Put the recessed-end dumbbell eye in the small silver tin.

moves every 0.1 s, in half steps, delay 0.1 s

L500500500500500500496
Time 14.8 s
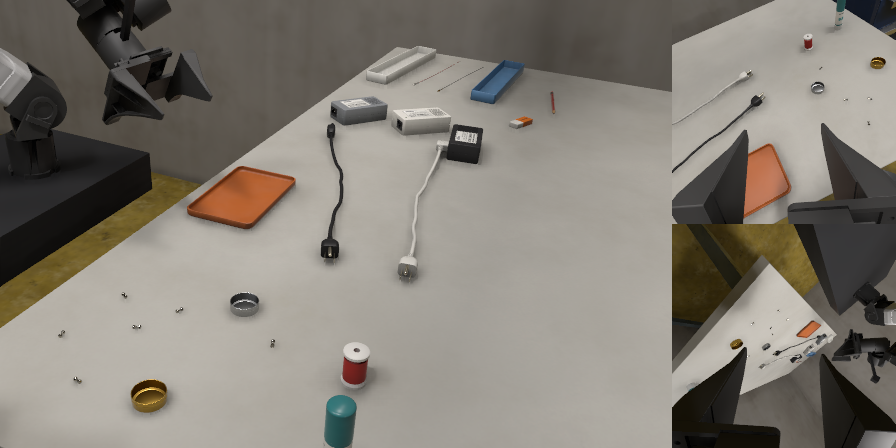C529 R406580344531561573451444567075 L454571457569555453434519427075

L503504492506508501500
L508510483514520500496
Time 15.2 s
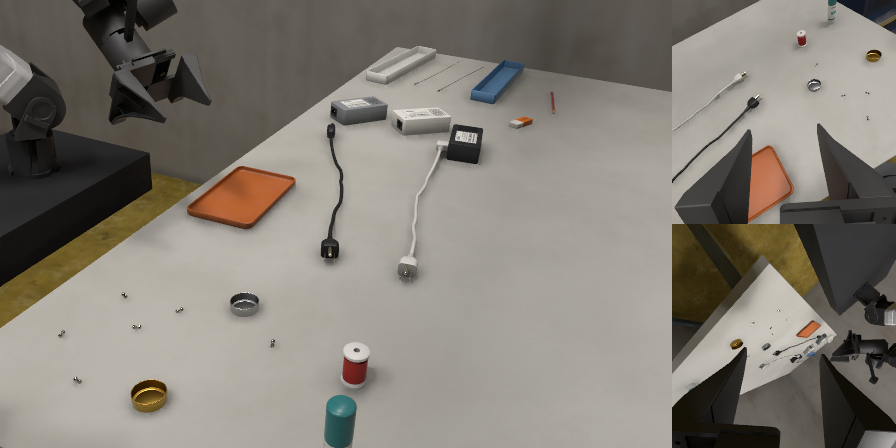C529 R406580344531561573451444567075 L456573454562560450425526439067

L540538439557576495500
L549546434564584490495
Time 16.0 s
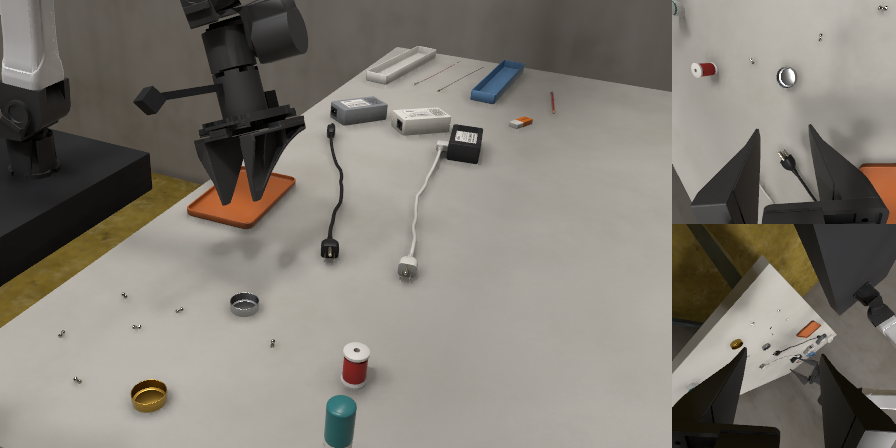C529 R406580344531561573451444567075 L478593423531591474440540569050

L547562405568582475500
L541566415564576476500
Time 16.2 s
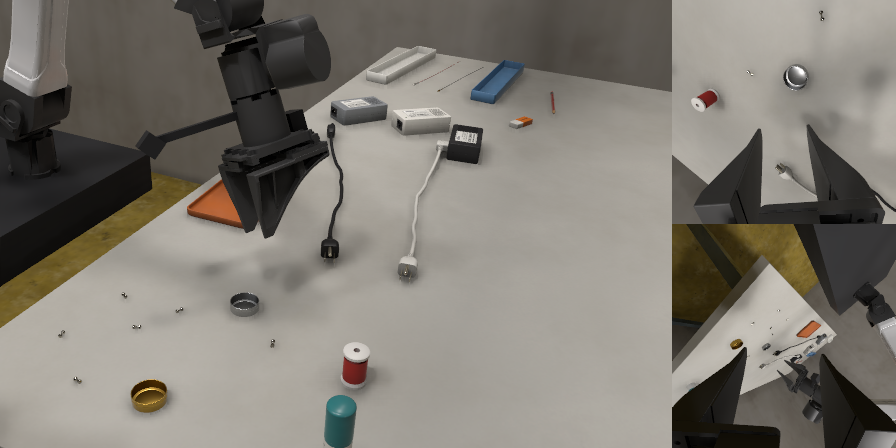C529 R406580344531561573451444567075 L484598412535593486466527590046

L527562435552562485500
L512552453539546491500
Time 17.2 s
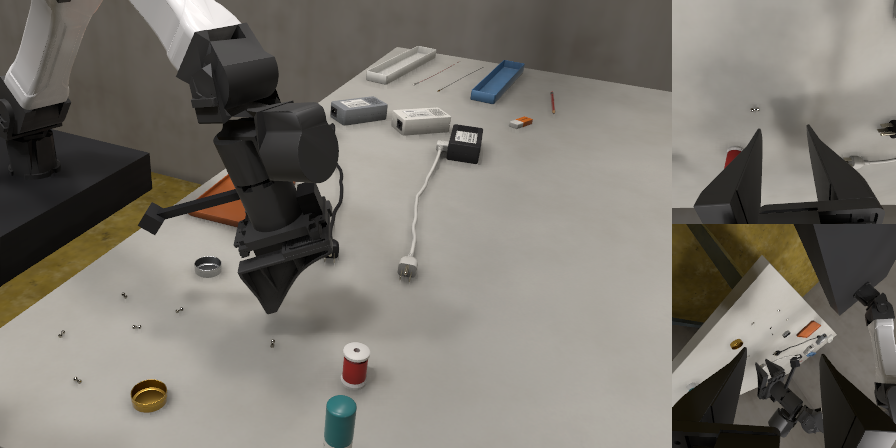C529 R406580344531561573451444567075 L489608401543591499499501600046

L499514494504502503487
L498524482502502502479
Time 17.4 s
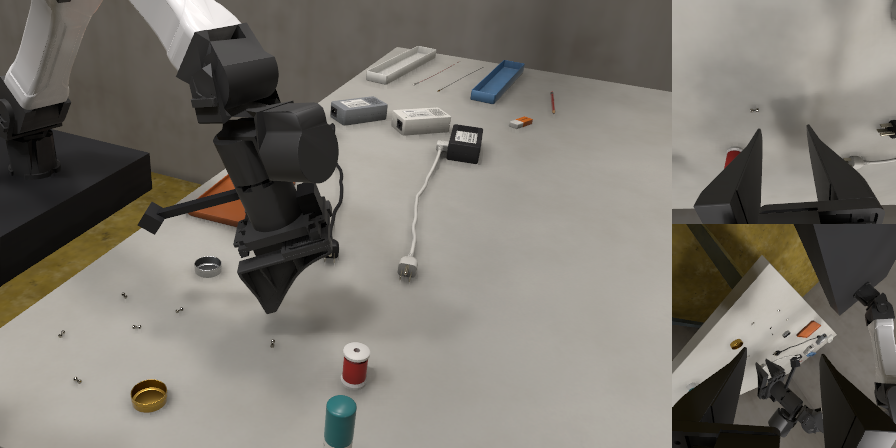C529 R406580344531561573451444567075 L489609400542591499500501600044

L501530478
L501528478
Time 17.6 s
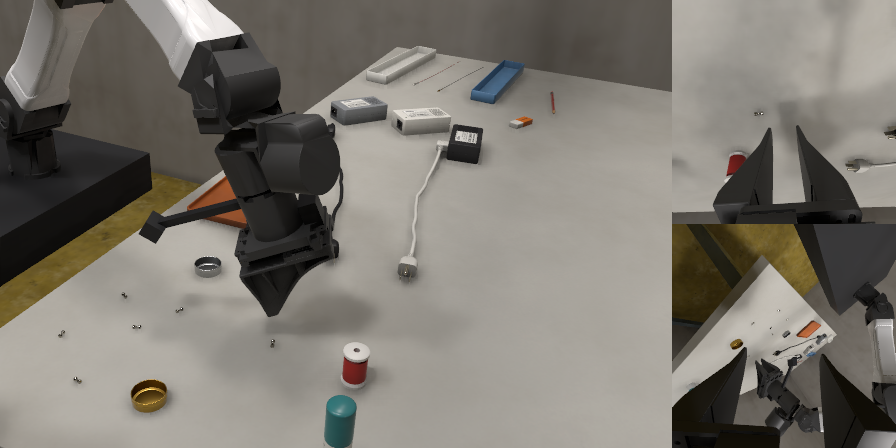C529 R406580344531561573451444567075 L489612398542591499500501600025

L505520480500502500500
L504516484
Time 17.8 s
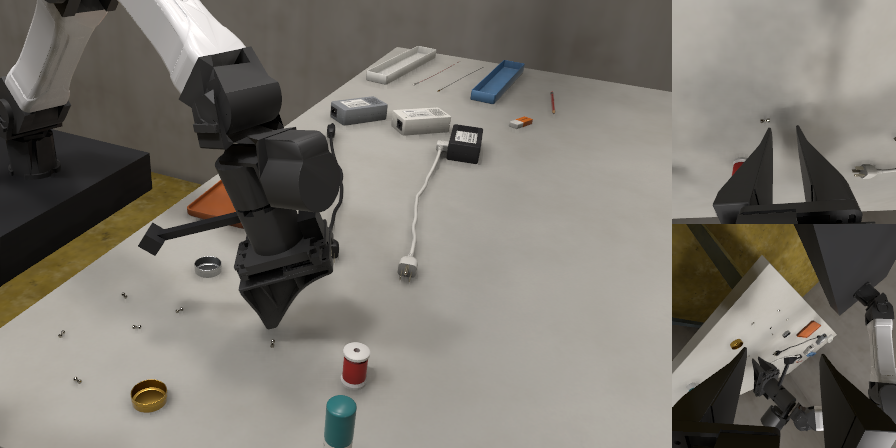C529 R406580344531561573451444567075 L490614396541591499500501600025

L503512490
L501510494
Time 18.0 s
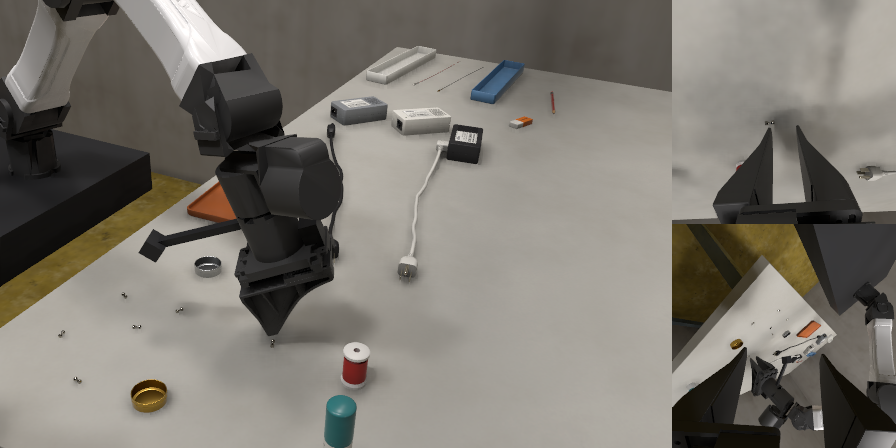C529 R406580344531561573451444567075 L490615395542591499501501600025

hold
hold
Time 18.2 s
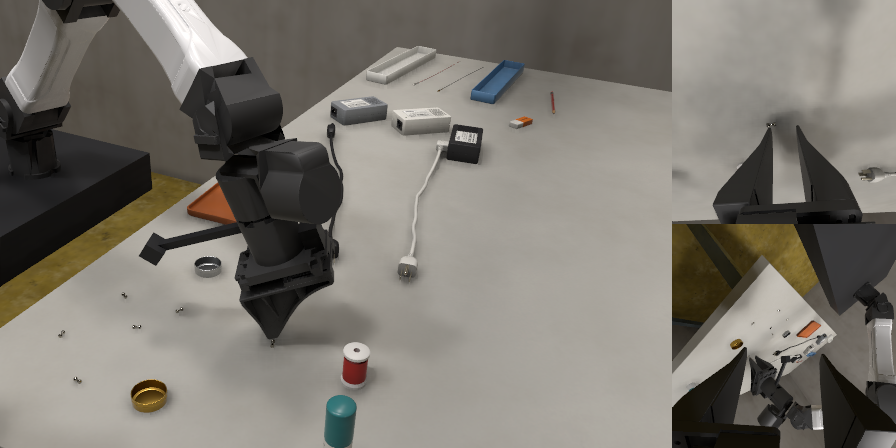C529 R406580344531561573451444567075 L490615395542591499501501600025

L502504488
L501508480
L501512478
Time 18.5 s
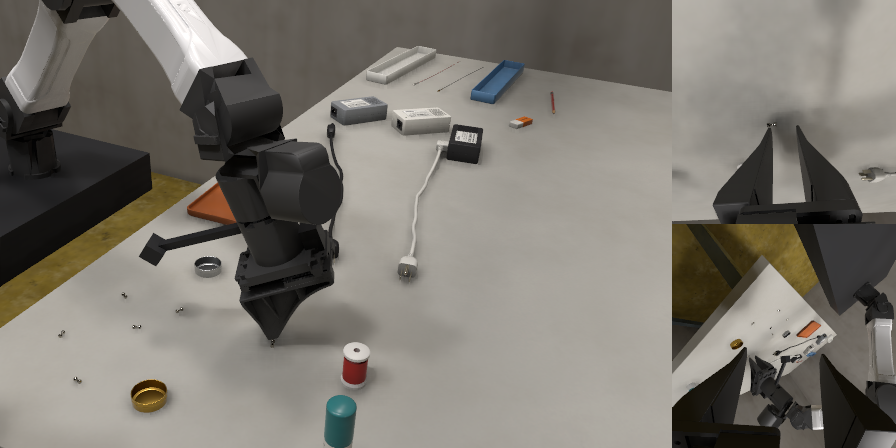C529 R406580344531561573451444567075 L490616394542591499501501600025

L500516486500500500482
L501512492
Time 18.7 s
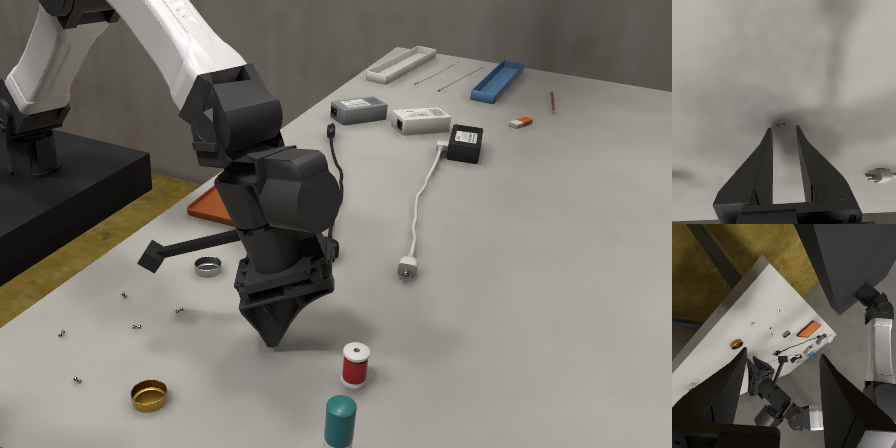C529 R406580344531561573451444567075 L490617392542591498501501600025

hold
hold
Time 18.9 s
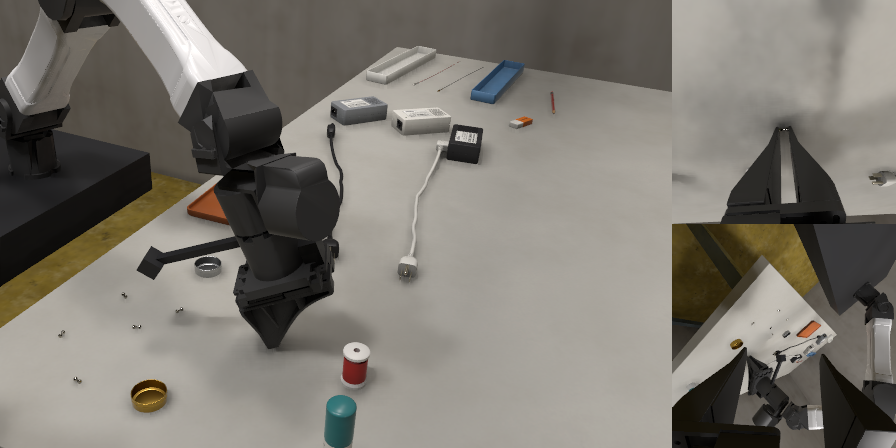C529 R406580344531561573451444567075 L490617391542591498501501600009

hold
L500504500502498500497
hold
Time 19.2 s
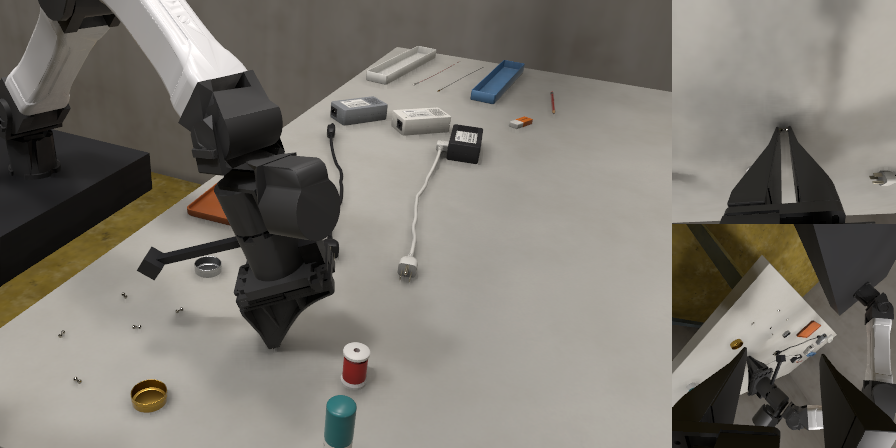C529 R406580344531561573451444567075 L490617392542591499501501600009

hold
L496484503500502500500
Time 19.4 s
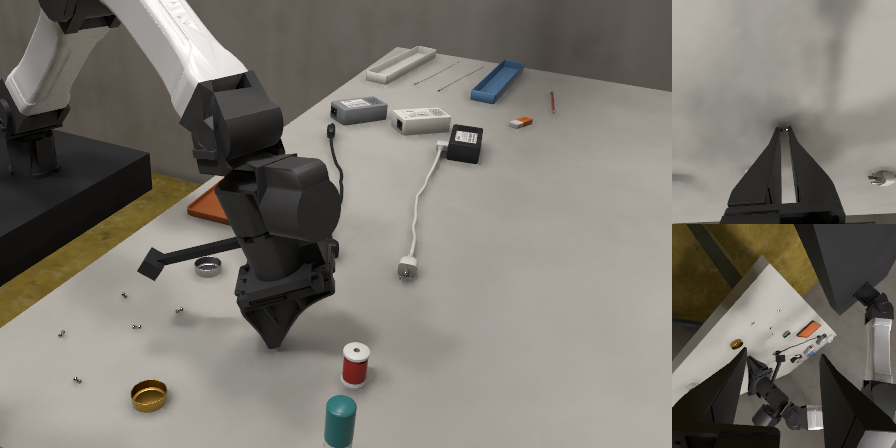C529 R406580344531561573451444567075 L490617392542591499500501600009

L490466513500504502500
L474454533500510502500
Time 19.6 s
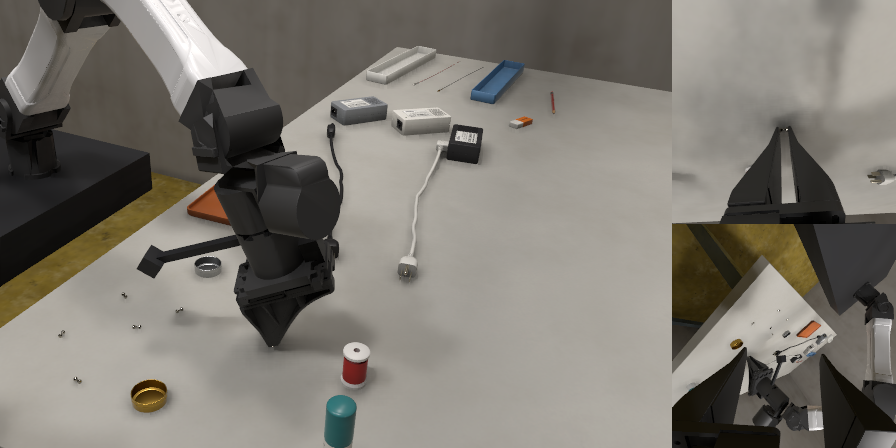C529 R406580344531561573451444567075 L490615393541591499501501600009

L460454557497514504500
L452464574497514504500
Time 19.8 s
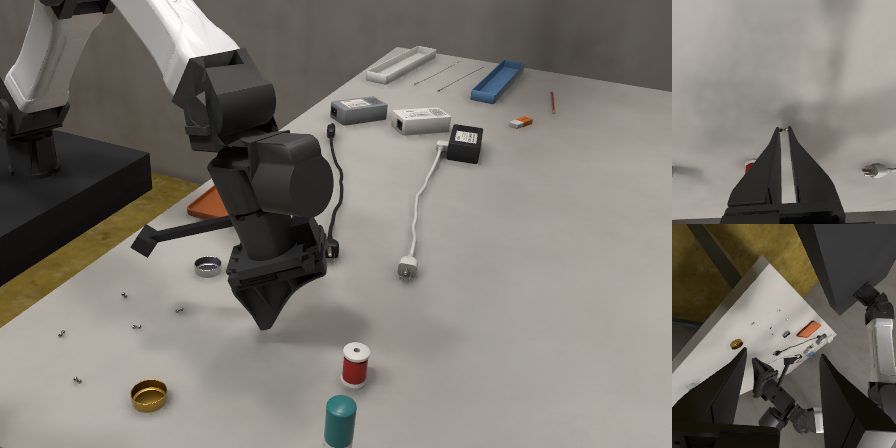C529 R406580344531561573451444567075 L486610398540592496506501600009

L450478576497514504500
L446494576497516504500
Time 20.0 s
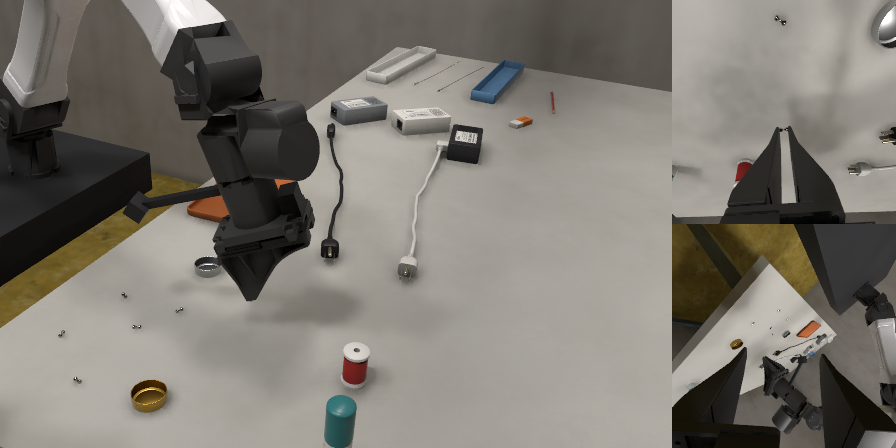C529 R406580344531561573451444567075 L481608406538592494511502599009

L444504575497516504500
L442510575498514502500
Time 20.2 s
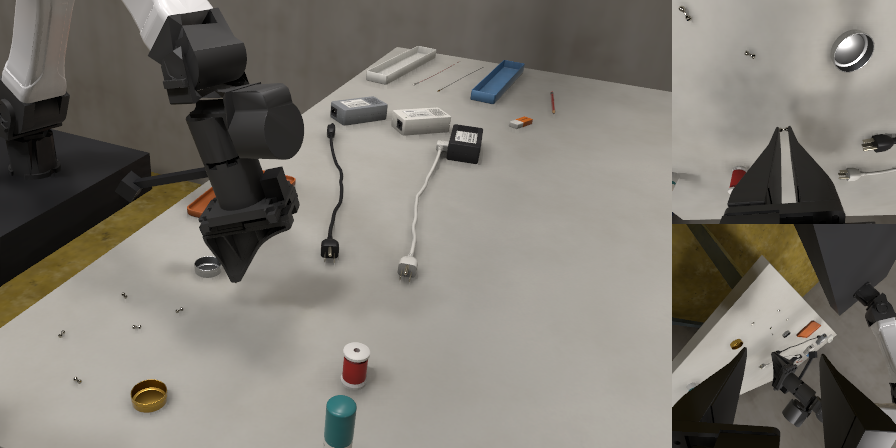C529 R406580344531561573451444567075 L475608413536593491516503599009

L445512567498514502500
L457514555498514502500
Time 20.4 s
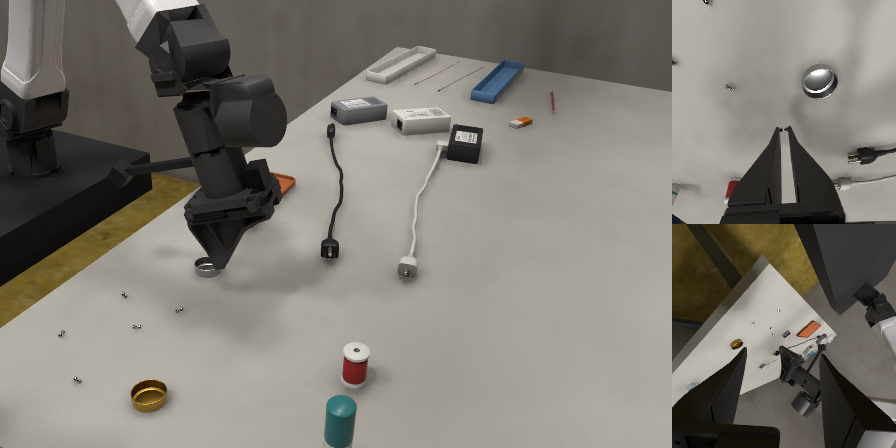C529 R406580344531561573451444567075 L469609420535593489521503598009

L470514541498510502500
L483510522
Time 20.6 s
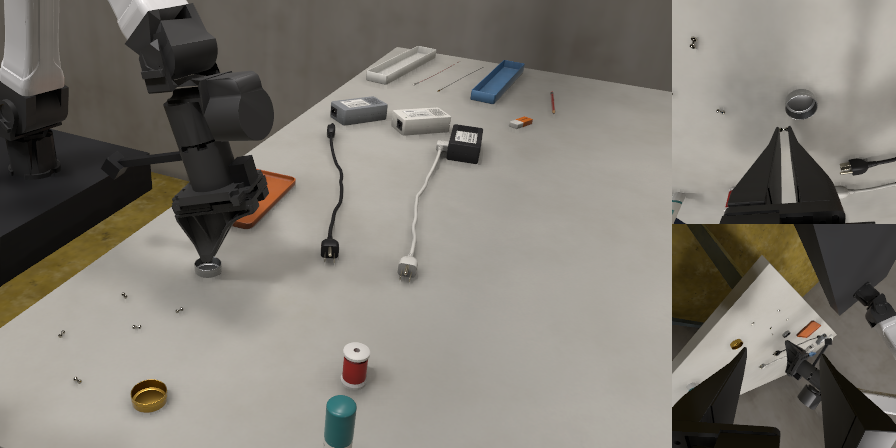C529 R406580344531561573451444567075 L466611425534593487525504597009

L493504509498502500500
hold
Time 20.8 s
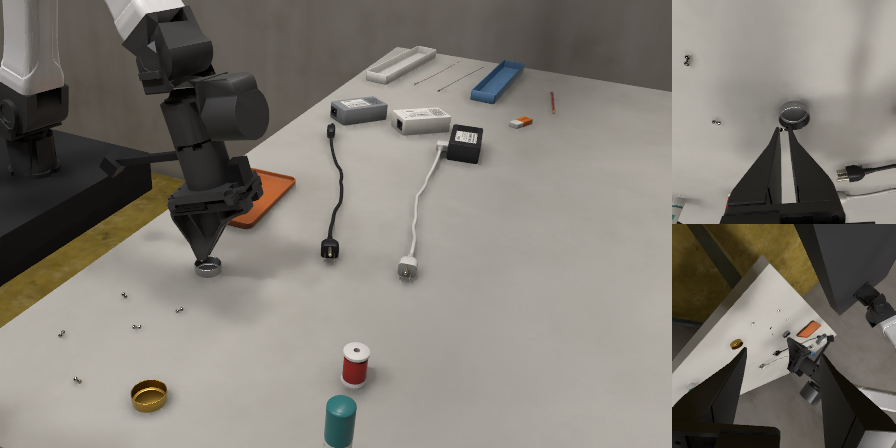C529 R406580344531561573451444567075 L465612426534593487525504597009

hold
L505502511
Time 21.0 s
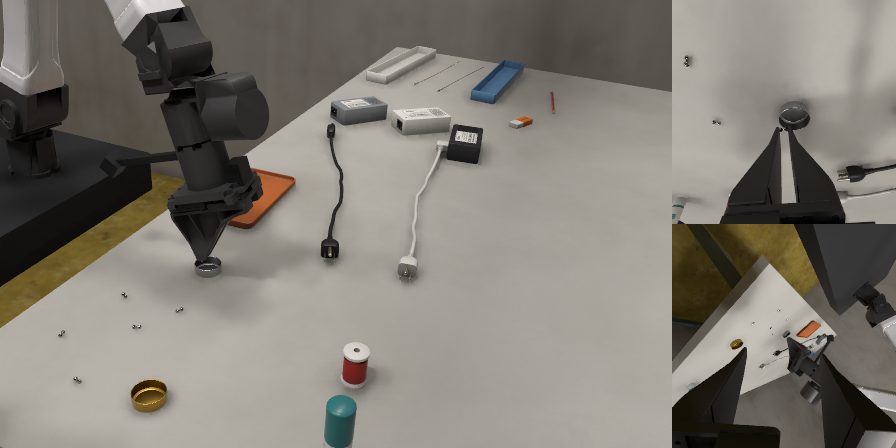C529 R406580344531561573451444567075 L465612426534593487525505597009

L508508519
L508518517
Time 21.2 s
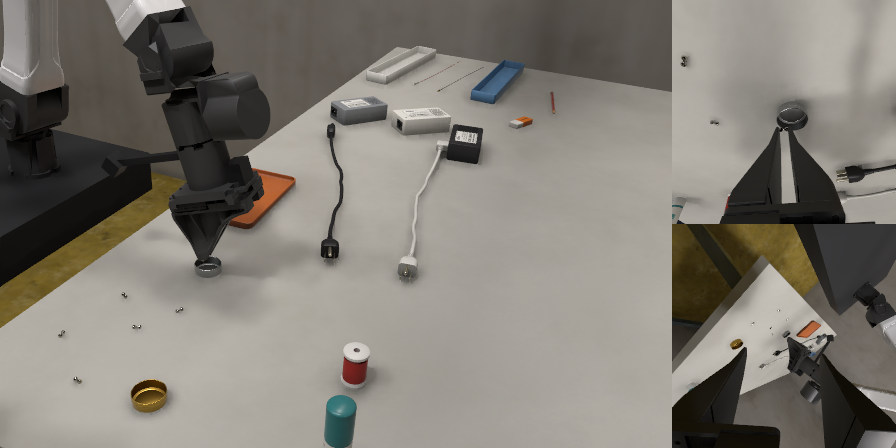C529 R406580344531561573451444567075 L466612428534593487525505597009

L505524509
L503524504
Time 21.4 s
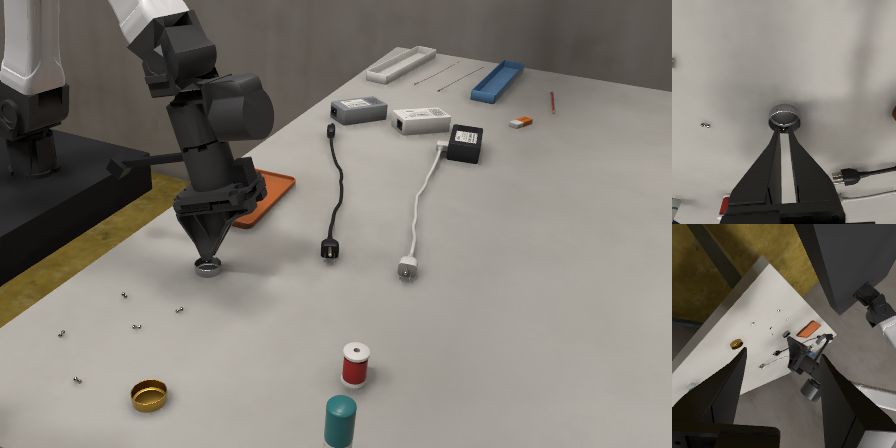C529 R406580344531561573451444567075 L467614429534593486525505597009

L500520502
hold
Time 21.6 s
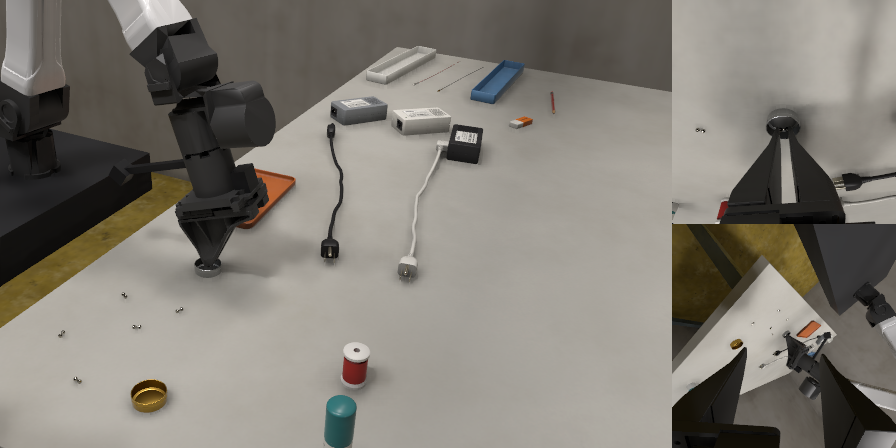C529 R406580344531561573451444567075 L467616429534593486526505597009

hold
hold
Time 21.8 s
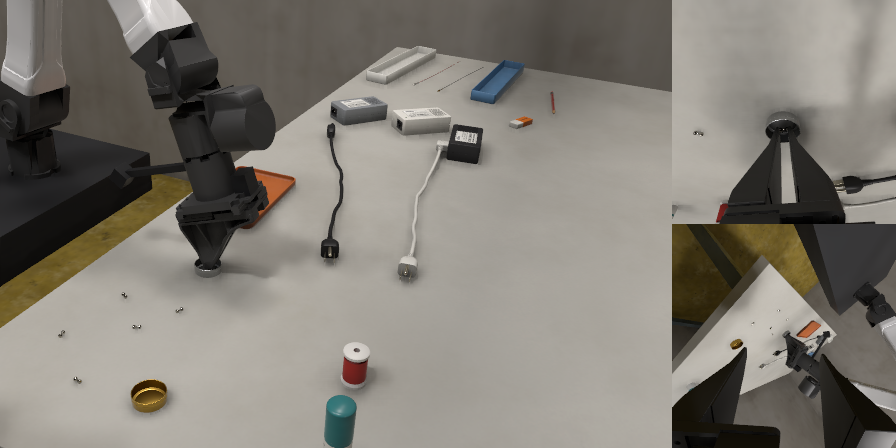C529 R406580344531561573451444567075 L467616429534593486525505597009

L496508501
L494512503500500502505
hold
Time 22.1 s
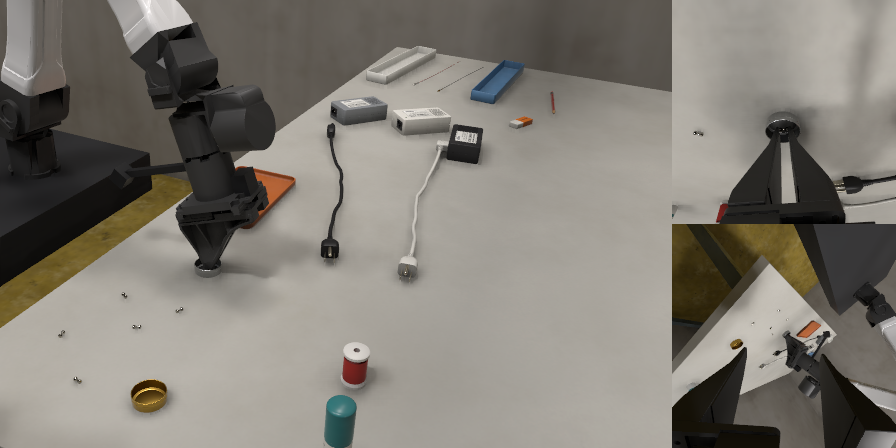C529 R406580344531561573451444567075 L467617429534593486525505597009

hold
L498504500
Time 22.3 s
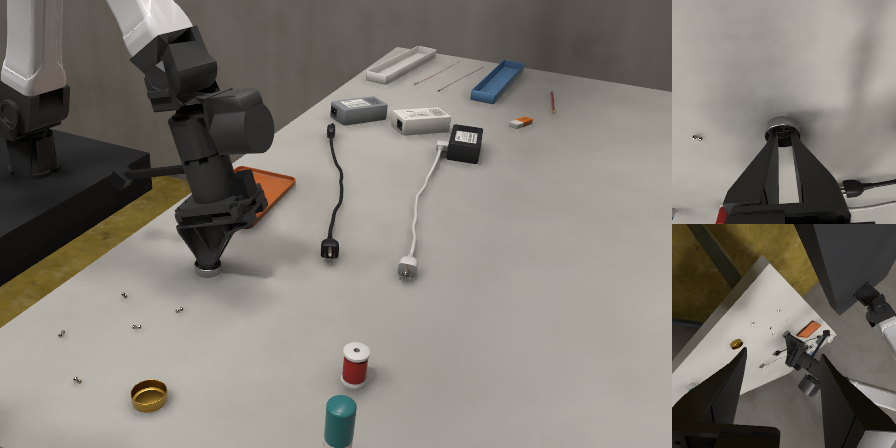C529 R406580344531561573451444567075 L466618429534593486526505597014

L498502500
L498492502
L498476502
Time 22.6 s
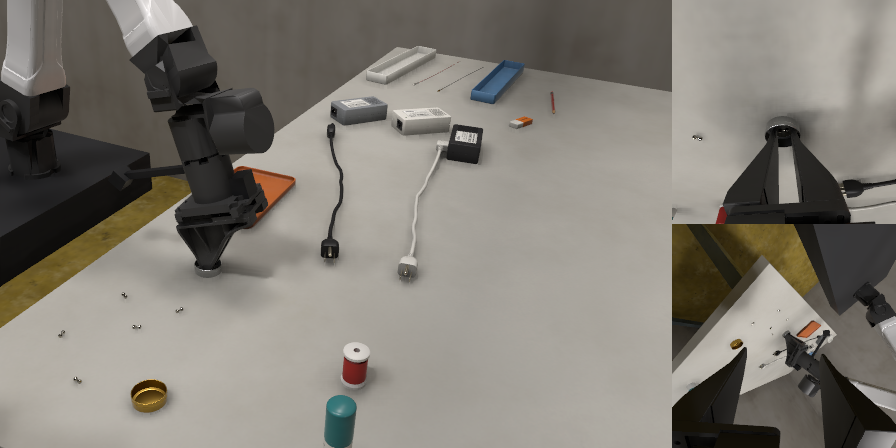C529 R406580344531561573451444567075 L466617429534593487525505597014

L496452501500500500500
L492432503498500498531
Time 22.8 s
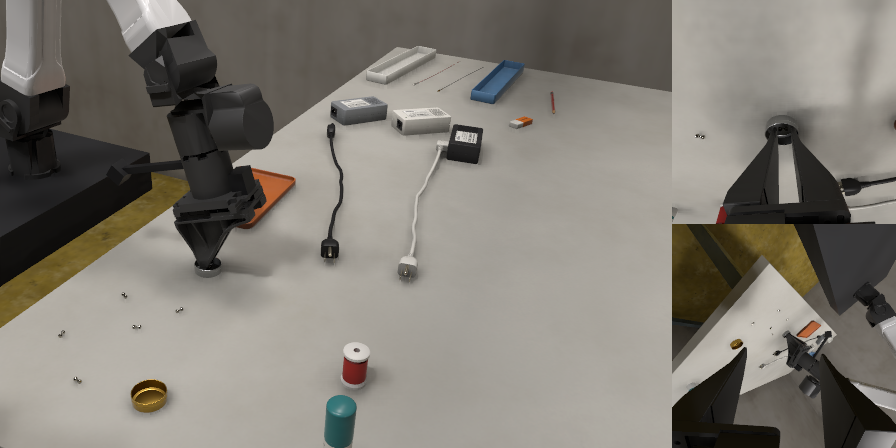C529 R406580344531561573451444567075 L465613429533594487526504597014

L478424513498500498500
L463428517500500500540
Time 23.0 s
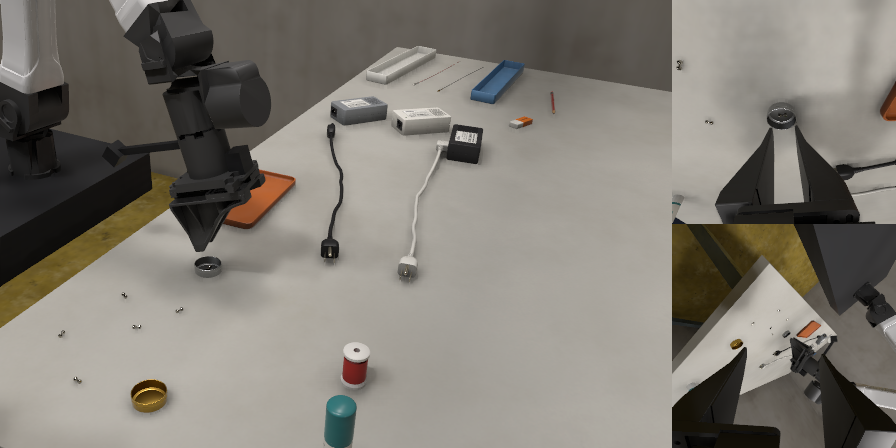C529 R406580344531561573451444567075 L464606431534593486525505597044

L457442521500500500531
L463458521
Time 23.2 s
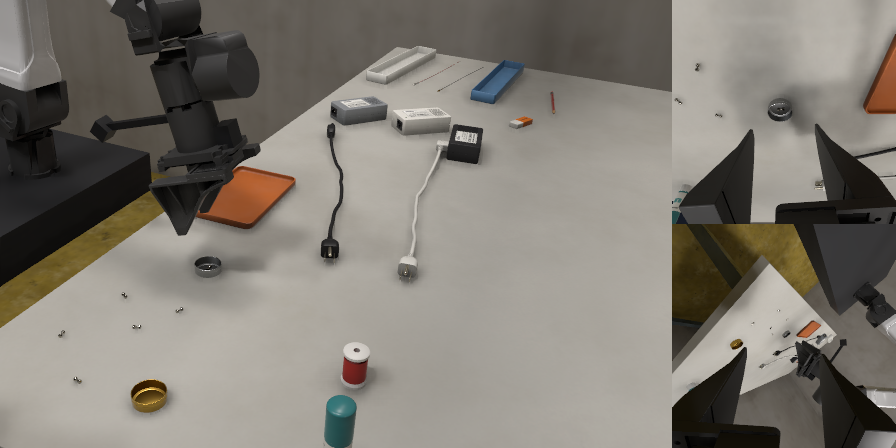C529 R406580344531561573451444567075 L459599433534593487525505597075

L476476513
L489490505
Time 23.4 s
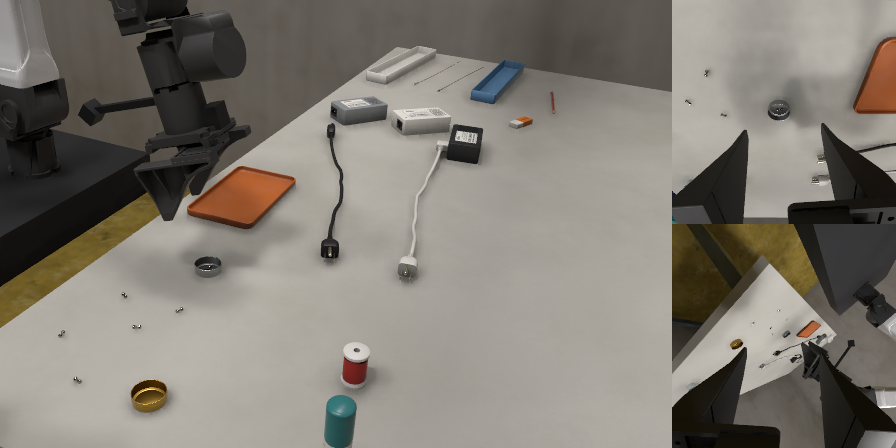C529 R406580344531561573451444567075 L457597434534593486526505597075

hold
hold
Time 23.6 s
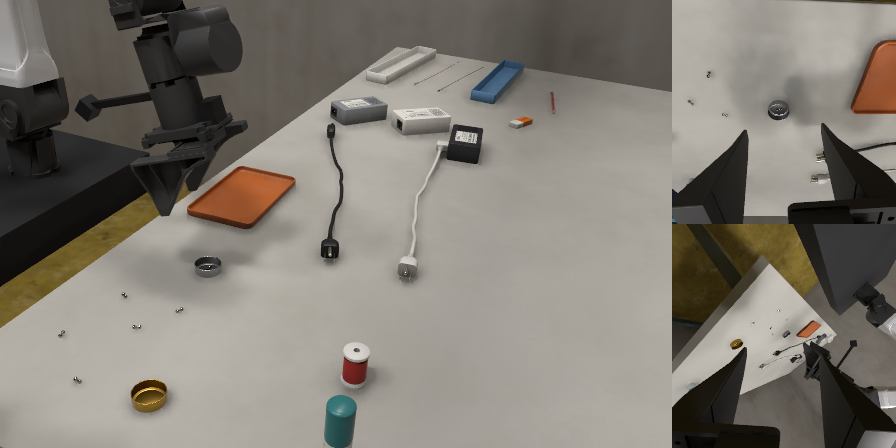C529 R406580344531561573451444567075 L457596434534593487525505597075

hold
hold
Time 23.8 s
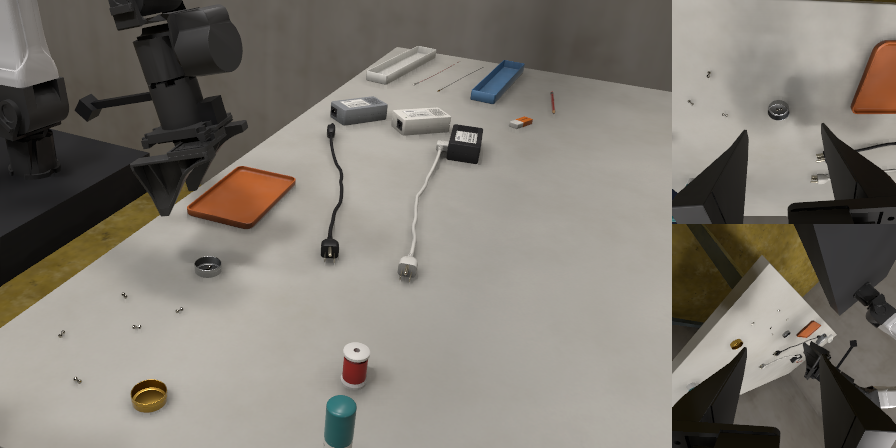C529 R406580344531561573451444567075 L457596434534593486525505597075

hold
hold
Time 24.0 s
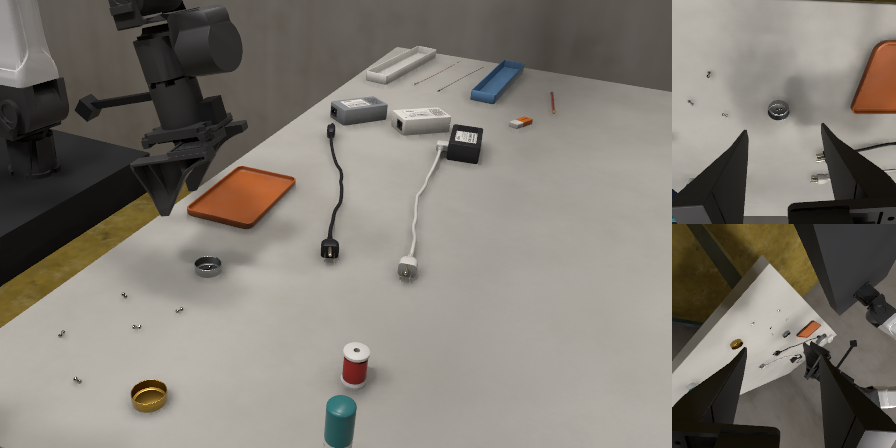C529 R406580344531561573451444567075 L457596434534593486525505597075

hold
hold
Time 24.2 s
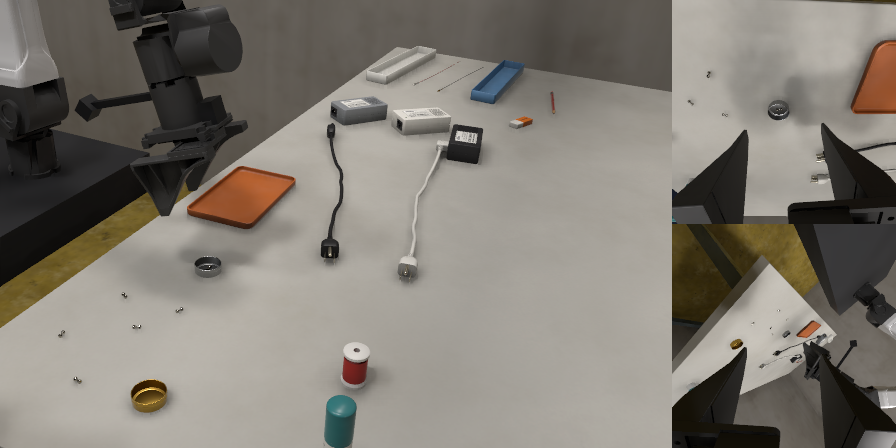C529 R406580344531561573451444567075 L457596434534593486525505597075

done
